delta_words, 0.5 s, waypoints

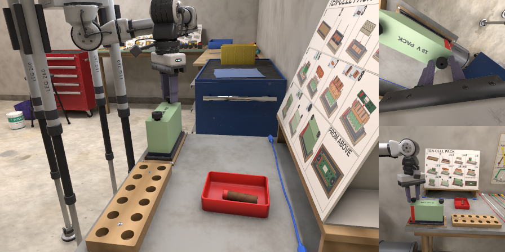R -60 201 729, 0 100 -1, -55 1 83, 33. Camera 327, -1 37 93, 100 3 0

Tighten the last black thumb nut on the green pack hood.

R right 1 ccw 66 tipleft 1
